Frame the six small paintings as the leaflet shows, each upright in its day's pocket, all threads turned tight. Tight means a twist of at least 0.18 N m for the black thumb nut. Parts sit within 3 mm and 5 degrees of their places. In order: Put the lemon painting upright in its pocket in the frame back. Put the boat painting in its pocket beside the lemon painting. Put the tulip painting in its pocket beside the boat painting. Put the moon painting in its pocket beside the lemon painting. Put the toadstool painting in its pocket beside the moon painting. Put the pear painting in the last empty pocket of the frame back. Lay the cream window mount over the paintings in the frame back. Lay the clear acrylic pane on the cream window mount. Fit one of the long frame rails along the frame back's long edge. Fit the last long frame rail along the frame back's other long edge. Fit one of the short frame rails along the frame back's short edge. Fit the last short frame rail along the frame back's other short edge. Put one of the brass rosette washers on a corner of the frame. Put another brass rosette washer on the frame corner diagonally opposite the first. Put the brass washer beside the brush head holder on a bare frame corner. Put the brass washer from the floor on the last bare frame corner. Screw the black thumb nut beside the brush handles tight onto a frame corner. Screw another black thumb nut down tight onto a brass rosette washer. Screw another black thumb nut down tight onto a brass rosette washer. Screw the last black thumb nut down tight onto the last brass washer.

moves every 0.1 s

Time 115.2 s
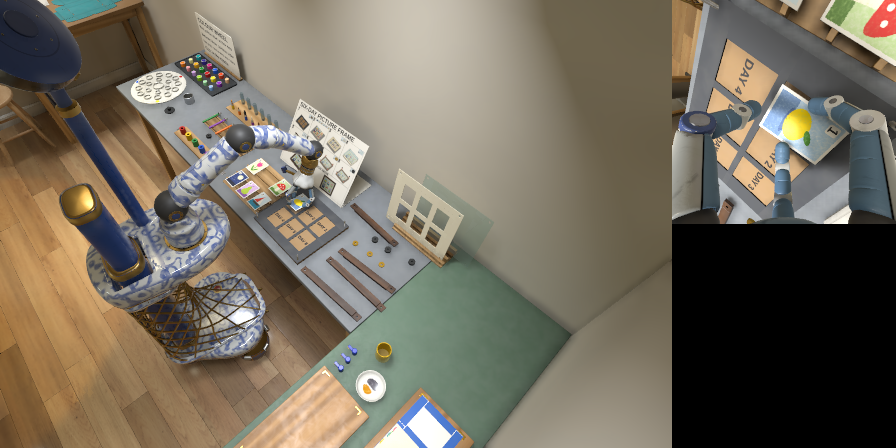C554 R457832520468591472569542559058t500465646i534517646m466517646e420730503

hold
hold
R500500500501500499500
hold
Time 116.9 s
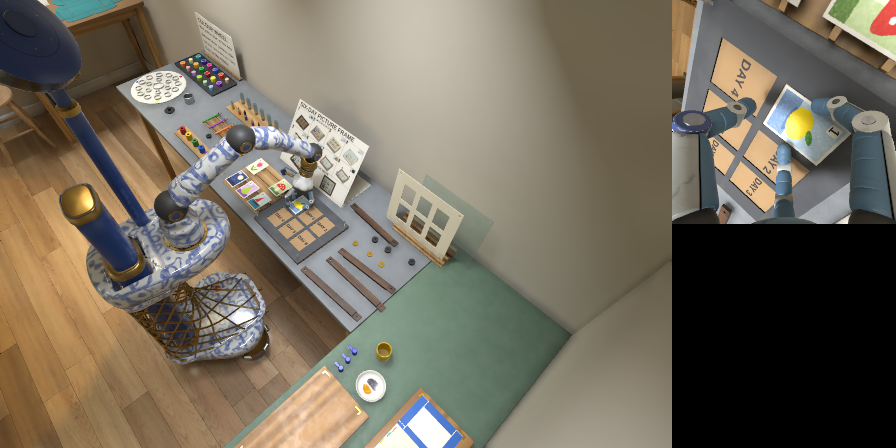C554 R457834520468591472569542559068t500457646i537521646m464521646e420730503

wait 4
Rm498502501
hold
hold
R498491500
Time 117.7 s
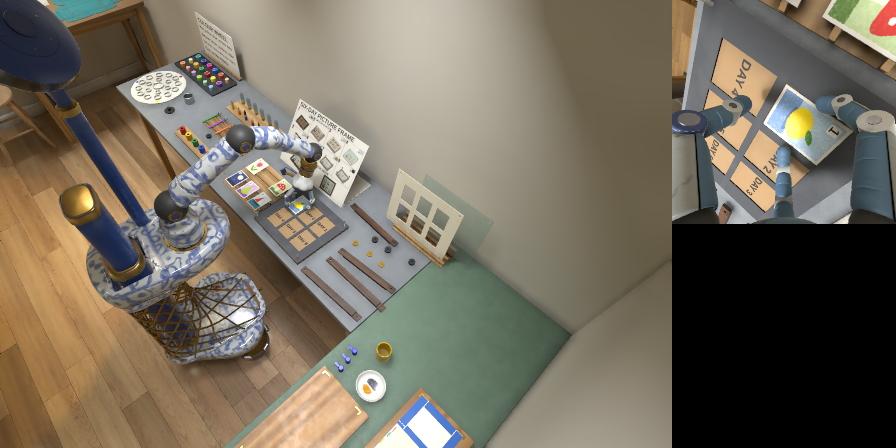C554 R457834520469591472569542559076t500454646i540523646m460523647e420730503

R494482500
R482481501501500499500m500501500
R470487503m501499499
R458492505501500499500
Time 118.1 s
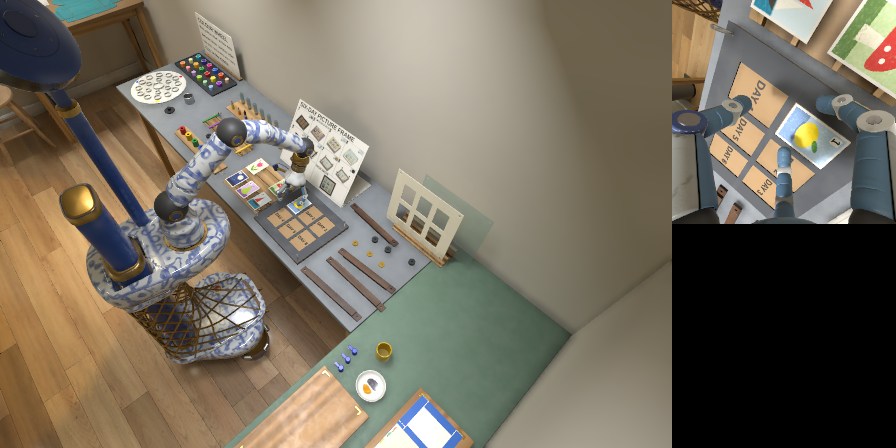C554 R448827521470592473570540559076t500454646i540523646m460524647e414722502

R451495506501500499500m501499500
R447497506502500498500
R448499506
R451501505501501499500
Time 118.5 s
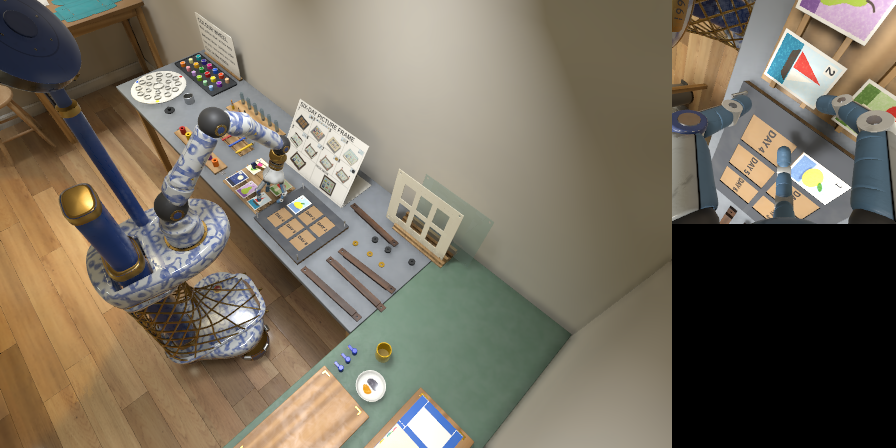C554 R426827523472593476571537560076t500454646i540523646m460523647e403711501

R456502504
R465502504501500500500
R475502503501500500500
R487501501
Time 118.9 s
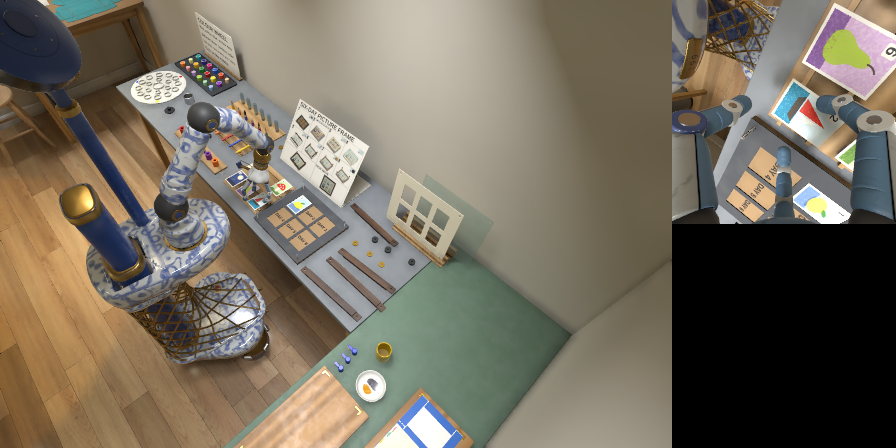C554 R414828524473594477571535560076t500454646i540523646m460523647e396707501

hold
hold
hold
R500509501
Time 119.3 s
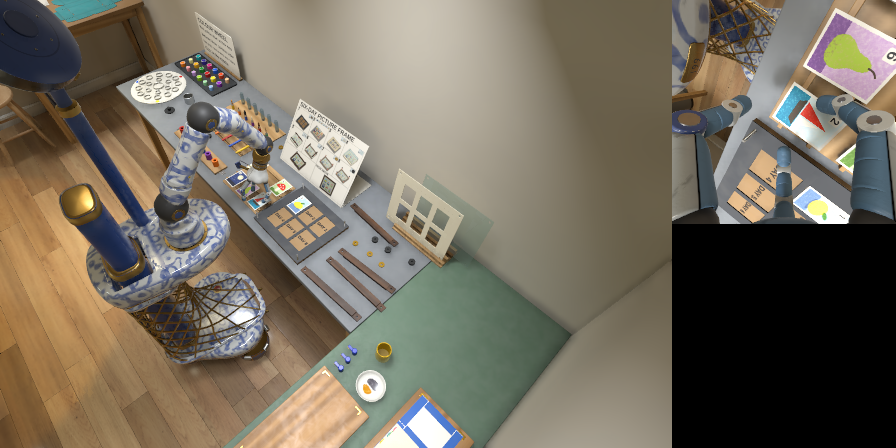C554 R413828524473593477571535560076t500454646i540523646m460523647e396706501

R501518502t500503500i498499500m503499500
R501521502t500508500i493496500m507496500
R500517501t500512500i490494500m510494500
R500509500t500512500i490494500m510494500
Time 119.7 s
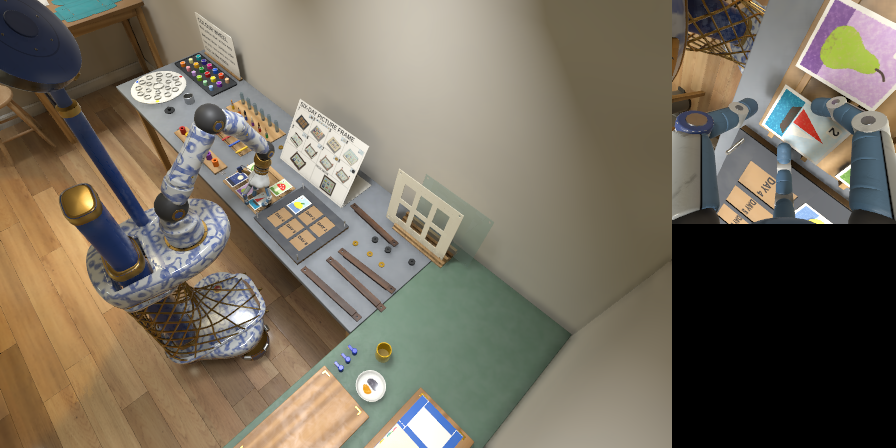C554 R413836525473593477571536560061t500463646i534519647m466519647e399711504

R500503500t500502500i497498500m503498499
Rt500500499i495498498m506498498
Rt500499499
Ri495499499
hold
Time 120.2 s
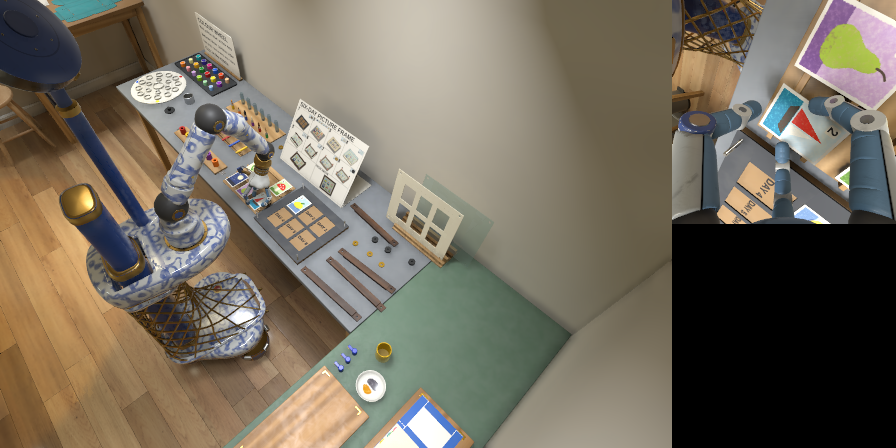C554 R413836525473593477571535560058t500465646i535517646m467517646e400711505

hold
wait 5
R500490499
R502480499
R511477496i494499499
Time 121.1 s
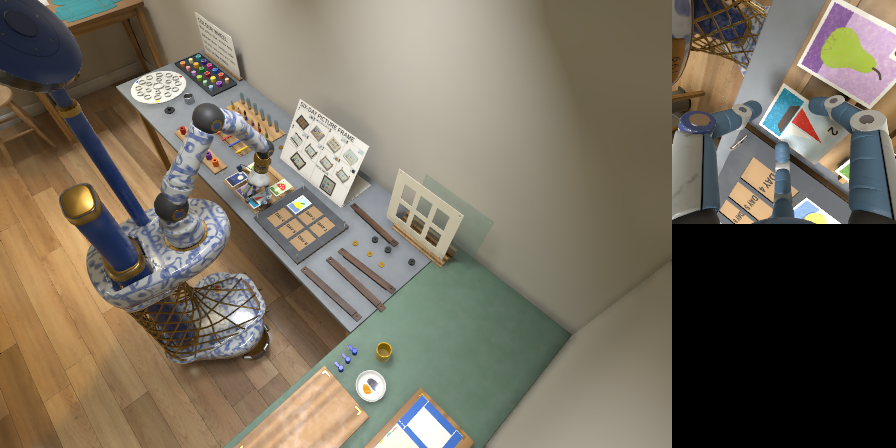C554 R413832525473594477571535560058t500465645i535518646m467517646e398709503

R522480493
R535485488499500501500
R544489485498500501500
R549493483498500501500
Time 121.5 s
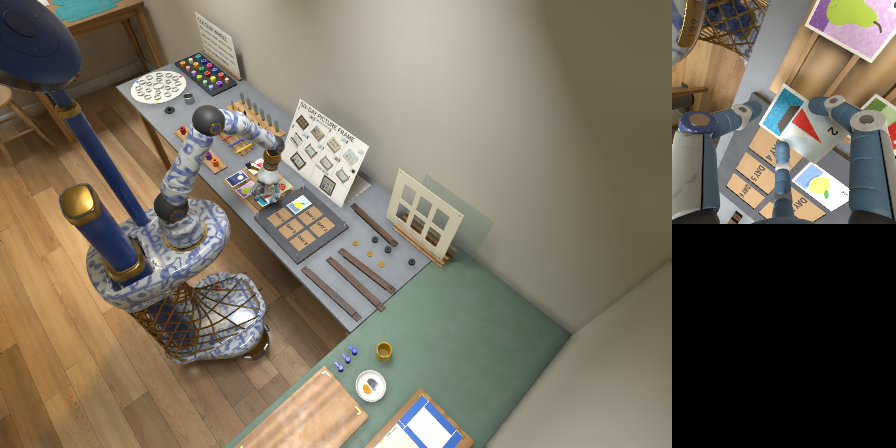C554 R426825521472593476571537560058t500465645i535518646m467517646e401709499

R550496482498500501500
R551498482499499501500
R551500483499499501500
R550502483
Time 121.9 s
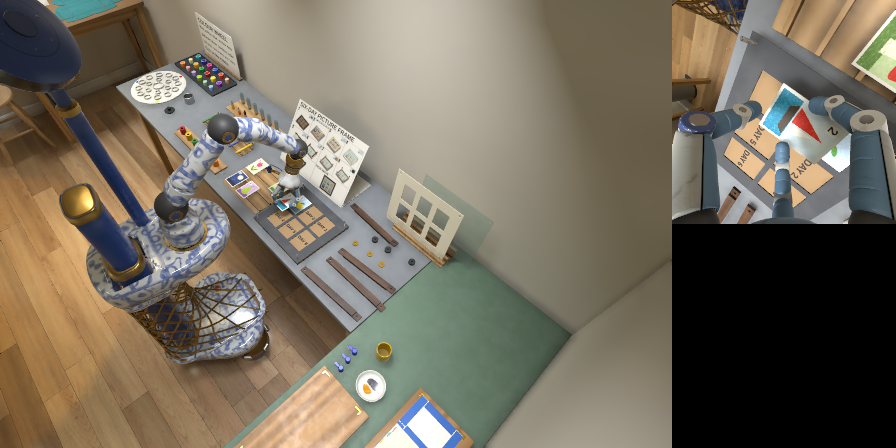C554 R445824514470592474570539560058t500465645i535518646m467517646e411716497

R549504483498500500500
R545508484
R539511486499499500500
R526515491499499500500
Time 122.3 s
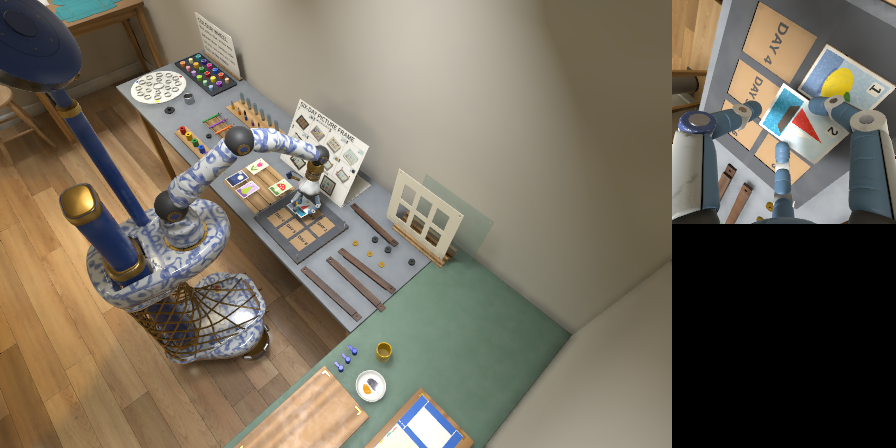C554 R466827507469591472569542559058t500465645i535518646m467517646e422728496

R513516496
R504511499
hold
R500500500500500500500
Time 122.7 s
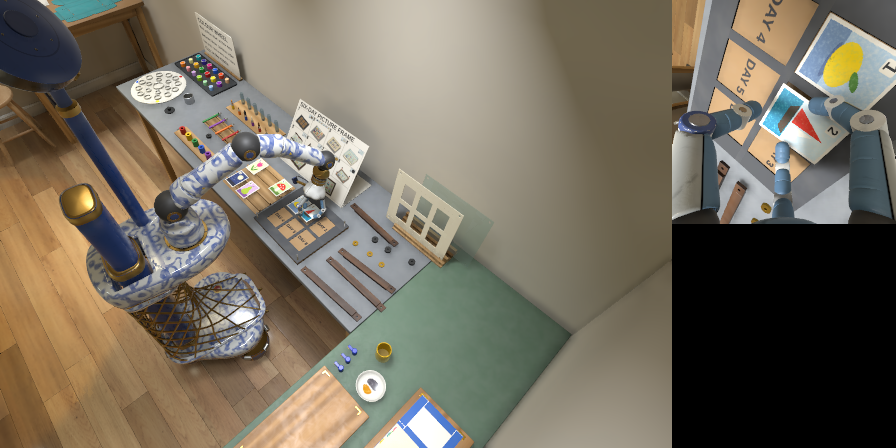C554 R470831505469591471569542559058t500465645i535518646m467517646e425733497

hold
R500500500
hold
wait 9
R500503499501500500500
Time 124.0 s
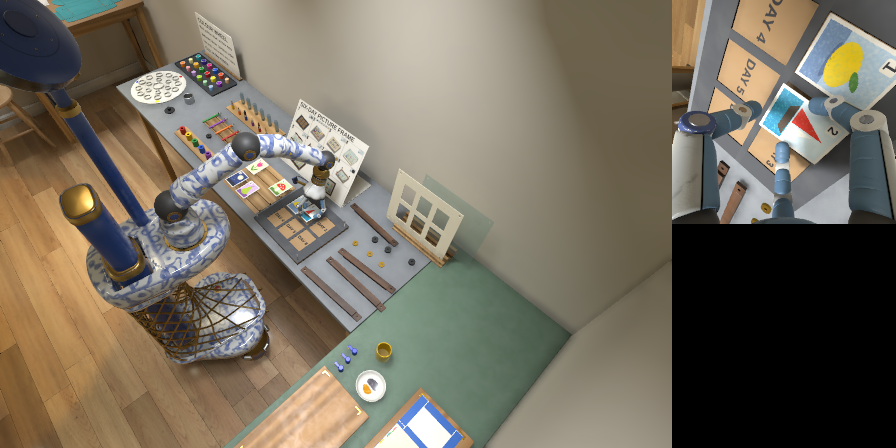C554 R470831505469591471569542559058t500465645i535518646m467517646e425733497

R500506499
R500507499501499501500
R500506499501499501500
hold
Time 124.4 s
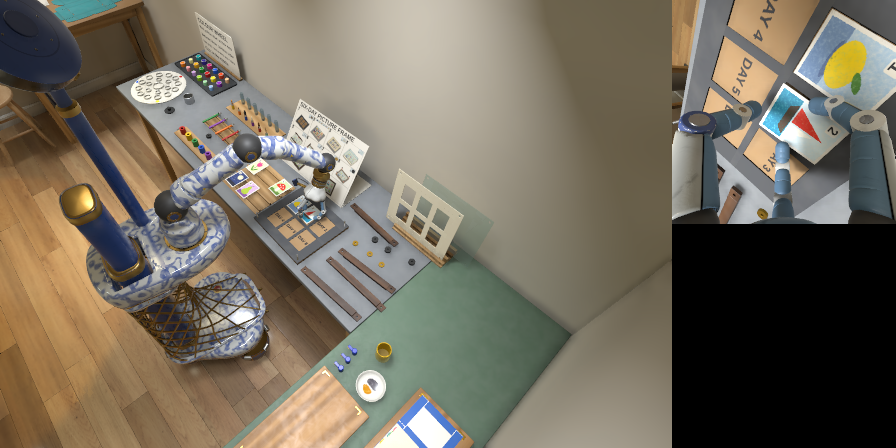C554 R470834505469591472568542560058t500465645i535518646m467517646e426734496

hold
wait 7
Rt500499500i495500499m504500499
Rt500495501i499502500m500502500
Rt500491501i504504500m495505500
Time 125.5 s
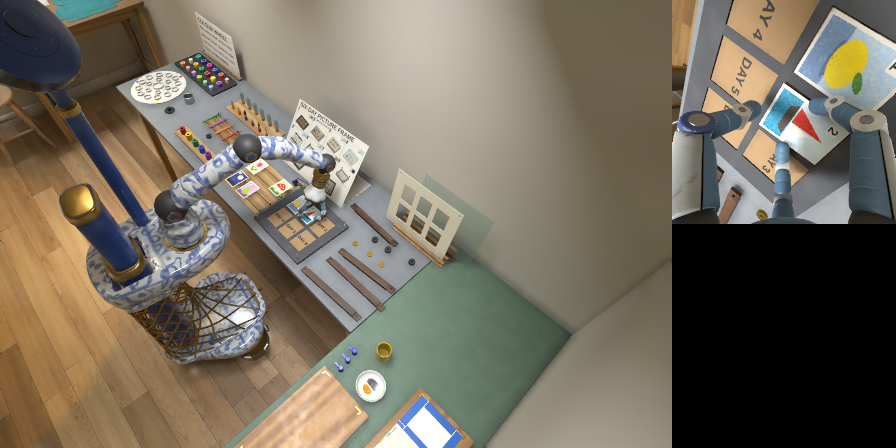C554 R470834505469591472568542560059t500464646i535518646m467517646e426734496

Rt500490501i505505500m494506500
Ri506505500m493505500
Ri503503500m496503500
hold
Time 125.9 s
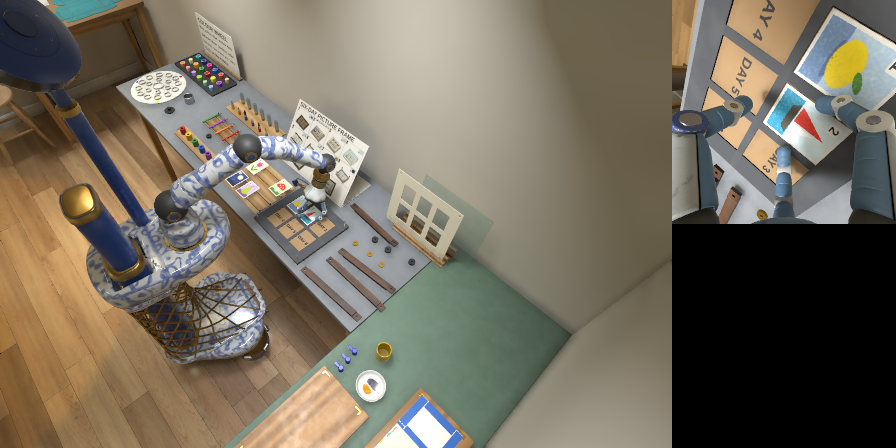C554 R470834505469591472568542560075t500454647i540523646m461523646e426734496

Rm499501501
Rm499501501
hold
Rm498501501
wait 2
R498490501m498502500
R495480504
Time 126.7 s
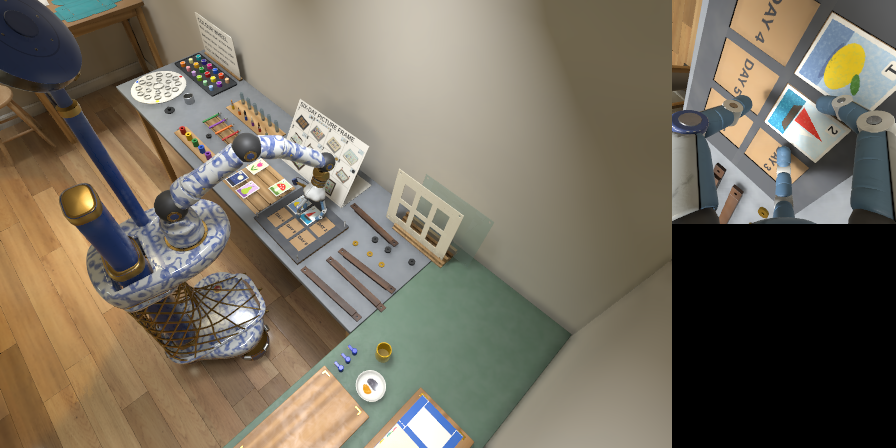C554 R470833505469591472568542560076t500454647i540523646m460523647e425733496

R487478514501500500500m500501500
R477483525m501499500
R469488534500499499500
R464492540
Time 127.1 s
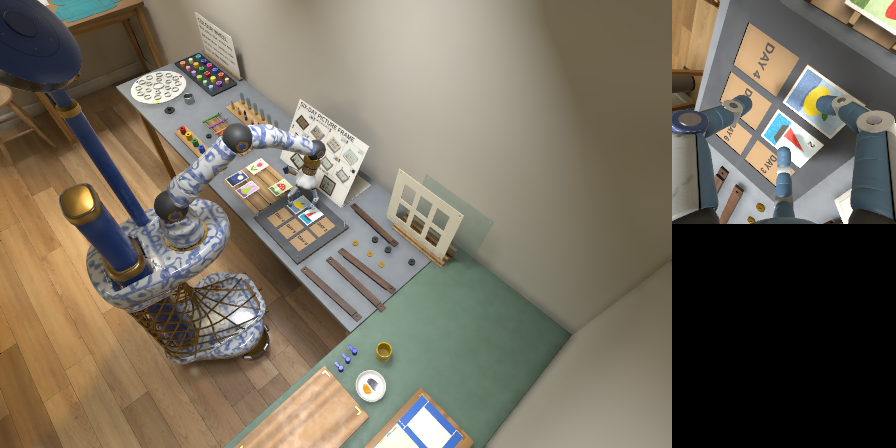C554 R459825516470592473568540561076t500454647i540523646m460523647e419726499

R461496542501500500500
R461499542501500500500
R461500542
R461501543501499499500
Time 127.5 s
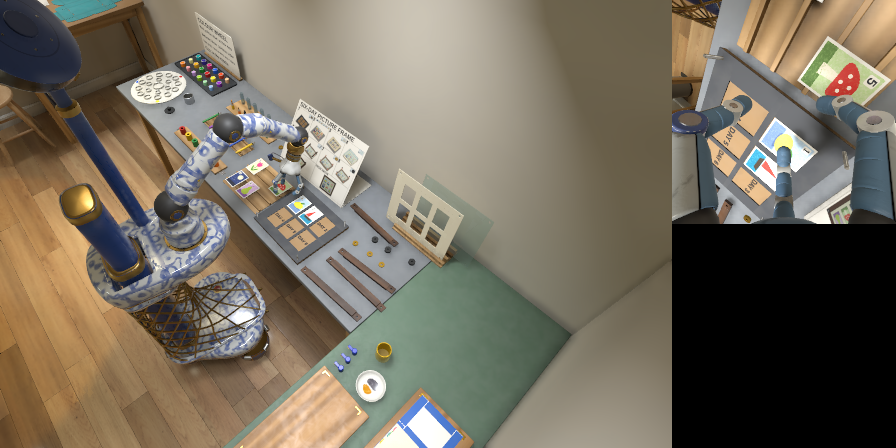C554 R443824534471592473568539562076t500454647i540523646m460523647e411722506

R461502542
R462502541
R462503542501500500500
R462504542
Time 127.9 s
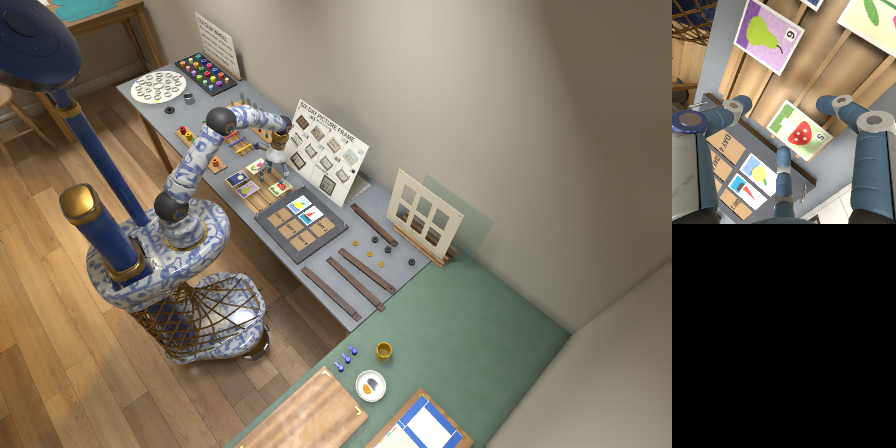C554 R427826552472593474568538563076t500454647i540523646m460523647e404721514

R461504542501500499500
R461504541
R463503540502499499500
R467503536
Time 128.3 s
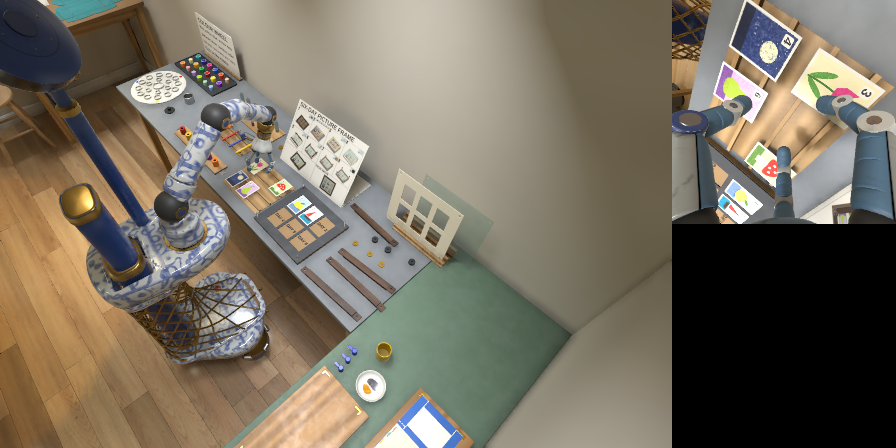C554 R411827569474593475568536564076t500454647i540523646m460523647e397724523

R474502529
R481502520
R490501510
R497500503
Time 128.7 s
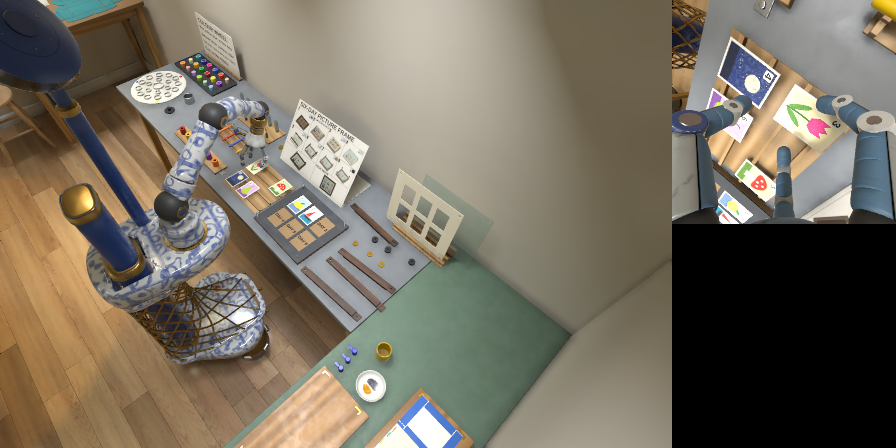C554 R404828576474593475568536564076t500454647i540523646m460523647e394727528

hold
hold
R502508501
R503517503500500499500t500503500i498498500m503499500
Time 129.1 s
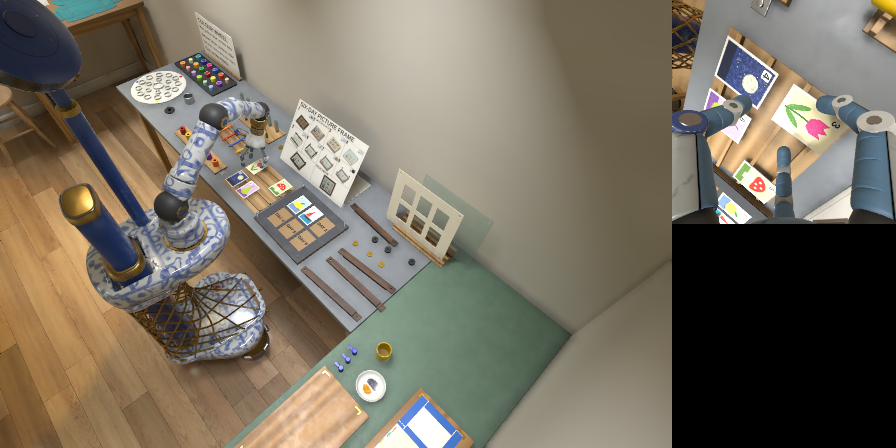C554 R405830576474593476568536564076t500454647i540523646m460523647e394728528

R503520502t500508500i493495500m507496499
R501516501t500512500i490494500m511494500
R500509500t500512500i490494500m511494500
R500504500t500503499i496498499m504498499
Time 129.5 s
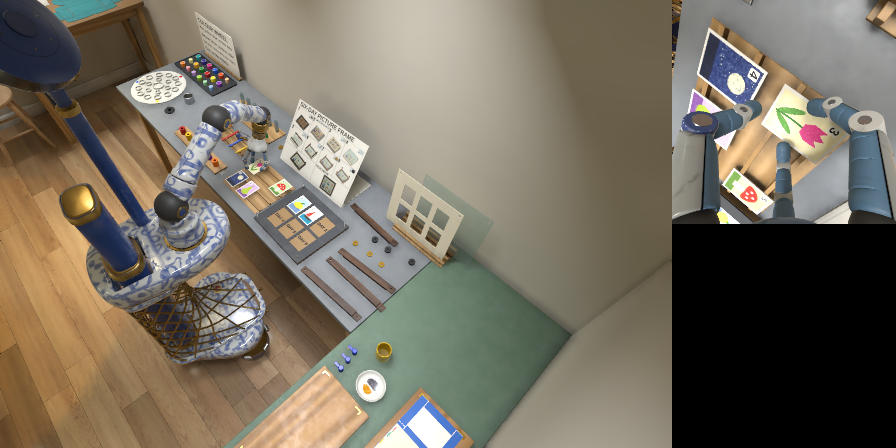C554 R405835577475594476568535564055t500466647i531516646m467518647e395732530

Rt500501499i496499499m506498498
hold
hold
hold
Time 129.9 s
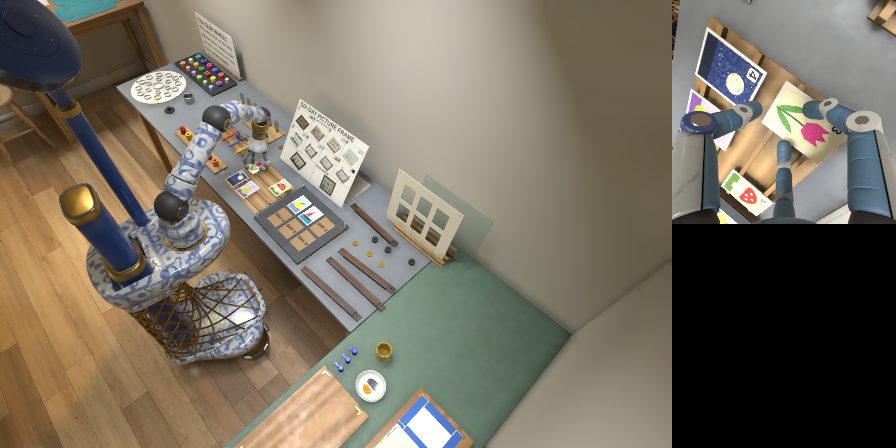C554 R405836577475594476568535564051t500466646i528514644m470517646e395732530

Ri500502501
hold
hold
R500500500
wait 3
Rt500497500i503504501m499500500
Rt500491501i509507502m493504501
Rt500487501i513509502m489506501
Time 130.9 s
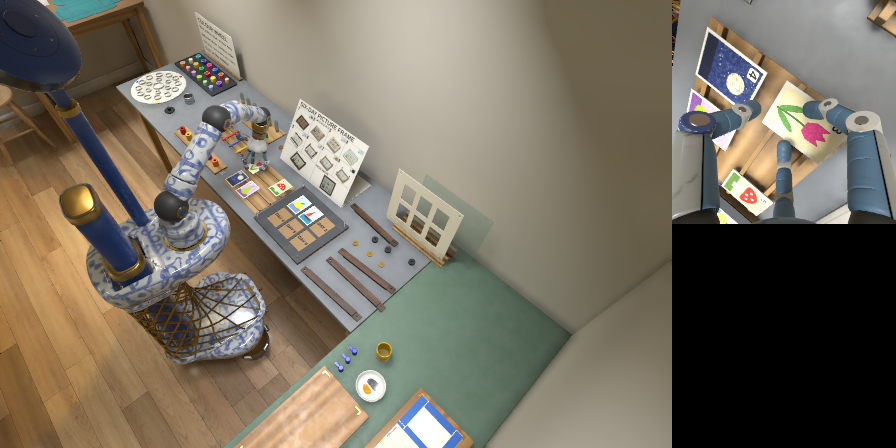C554 R405836577475594476568535564054t500463646i529515645m469518646e395732530

Ri514510502m489506501
Ri513510501
Ri512510501
Rt500499500i512511502
